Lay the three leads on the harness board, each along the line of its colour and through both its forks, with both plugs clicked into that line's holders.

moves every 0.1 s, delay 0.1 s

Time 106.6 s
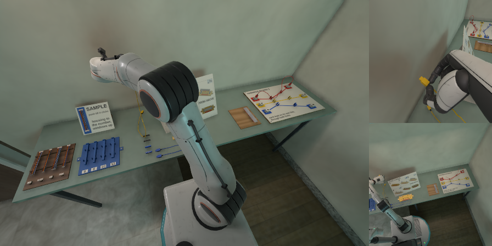C552 R425617425462577551586510549000t523552655i526577657m510564589r485561579l469560572e497541304

R500435501511494508500t502510495
R500435501511494508500i502491495
R501433501512493509500t504511494i502490494
R501434501512494509500
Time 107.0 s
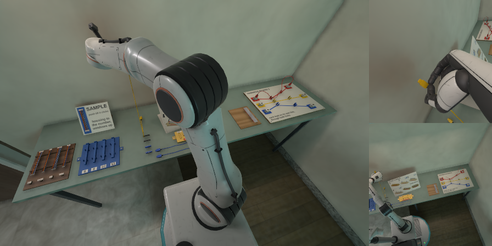C552 R424593425450565557581511558000t522556653i527572654m510564589r485561579l469560572e504536297

R501436500512494508500t503509497i501493497
R501438500512494508500
R502449500510495507500
R502473500506497504500t503509496
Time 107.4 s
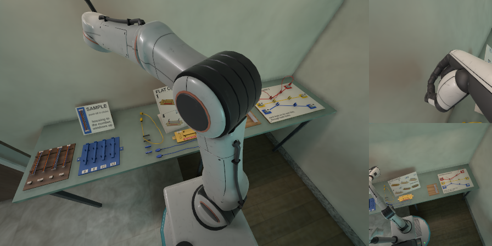C552 R423561426436546562573509568000t523557653i527572655m510564589r485561579l469560572e514531288

Ri502492496
hold
R502500500500500500500t502506497i500495498m500501498r500501498l500501499
R502499499t502501499i499500500m500501496r500501497l499501497
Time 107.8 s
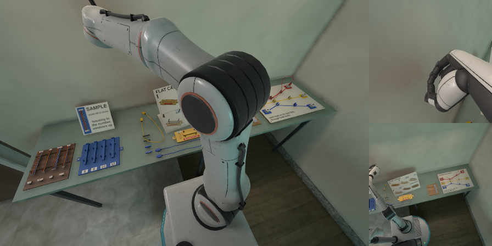C552 R422559426435544562572509569000t523557653i529572655m510564589r485561579l469560572e515531287

Rt501499500i499502501m500501500r500501500l500499500
Rm500499505r500499504l501498503
Rt501500500m500498507r500498506l502498506
Rm500498506r500498505l502498505
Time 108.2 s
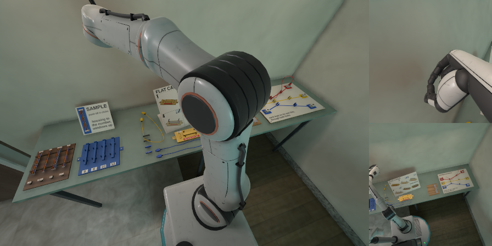C552 R422559426435544562572509569000t523555654i527574656m510564590r486561580l468559573e515531287

Rt501504499i500497499m499499505r500498504l501499504
Rt502508496i502493496m500500502r500499501l501500501
R502500500t502509496i502492496m500501497r500501497l500501498
Rt501503498i500497498m500500496r500501496
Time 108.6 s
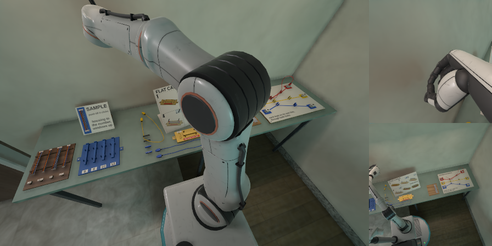C552 R422559426435544562572509569000t524557653i528573655m509562595r486559584l469558577e515531287

Rt500499501i499501501m500500496r500501496l500501497
Rt500498500m500500499r500500499l501500499
Ri500501500m500500502r500500502l501499501
Rm500500504r500499503l501499503
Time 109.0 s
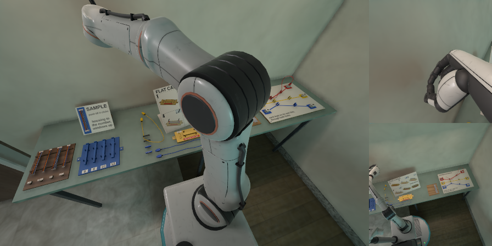C552 R423559426435544562572509569000t524555654i527574656m509563591r486560581l469558574e515531287

Rt501504498i500497498m500500504r500499504l501499503
Rt501508497i501493497m500500502r500500501l501500501
R502503498500499499500t502510496i502491495m500500498r499501498l500501499
R504513494499497495500t501506497i501495497m500500496r499501496l500501497
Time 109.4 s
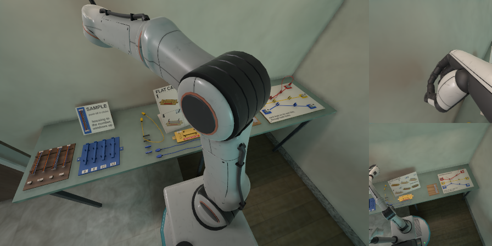C552 R422559426435544562572509569000t524557653i528573655m509563595r486559584l470557576e515531287

R506526489499495491500t501500500i499500500m500500496l500501497
R509540484498493487500t500498501i499502501m500501497r500501497l500501497
R510549480498490483500t500498501m500501501r500500501l501500501
R510552479498489482500m500500503r500500503l501499503
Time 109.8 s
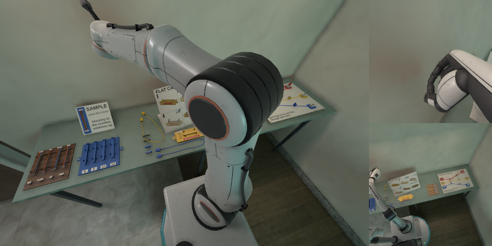C552 R425573420438556555566499575000t524555653i527574656m509563590r486560580l469559573e517530285

R510552479497488482500t500502499i500498499m500499505r500499504l501498504
R510552479496488483500t501507497i501494496m500499503l501499502
R510552479496488483500t502509496i502491495m500500499r500500499l500501499
R509552479497488483500t501505497i501495497m500500496r500501496l500501497
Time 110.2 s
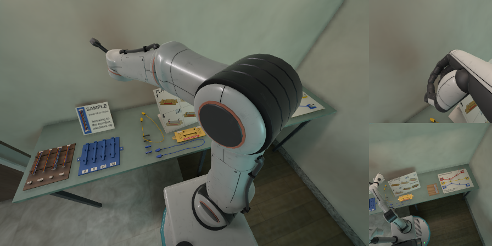C552 R429597410447574542549486586000t524557653i528573655m509562595r486559584l469557576e521529282

R509553478496488484500t500499500i499500500
R509554478496487484500t500497501i498502501m500501497r500501497l500501497
R509553479496486484500i499502501m500501501r500500501l501500501
R509553479495486485500m500500503r500499503l501499503
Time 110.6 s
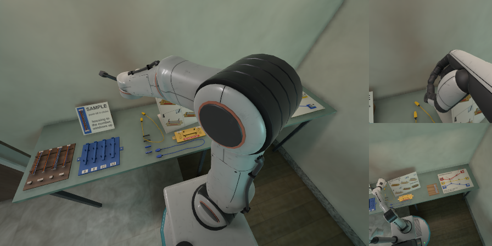C552 R433621400461587529527481594000t524555653i527574656m509563590r486560580l468559573e521529282

R509553480495487485500t500503499i500498499m500499505r500499504l501499504
R509555479494486485500t501508497i501493496m500499502
R508554479494485486500t502510496i502490495m500500499r500501499l501501499
R508553479494485487500t501506497i501494497m500500496r500501496l501501497
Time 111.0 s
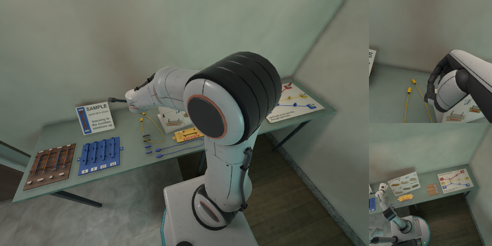C552 R438645390477596515502485599000t524557653i528573655m509562595r486559584l469558577e517530286

R508553479494486487500t500501500i499499500m500500496
R508549481495487488500t500498501i499502501m500501497r499501497l500501497
R507542483495488491500m500501501r500500501l500500501
R506533487496490493500t500499500i500501500m500500504r500499503l501499503
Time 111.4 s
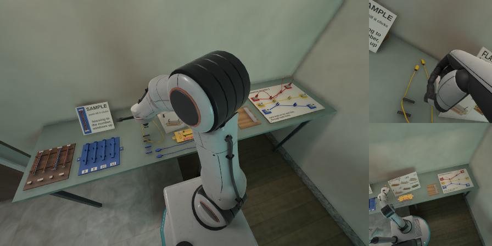C552 R442670379496600503477496597000t524555654i528575656m509563590r486560580l469559573e509534294

R504522491497494495500t500502498i500498498m500499505r500499504l501498504
R503510495t501507497i501493496m500499503l501499502
Rt502509496i502491495m500500499r500501499l500500499
R501500500t501505498i501495498m500500496r500501496l500501497
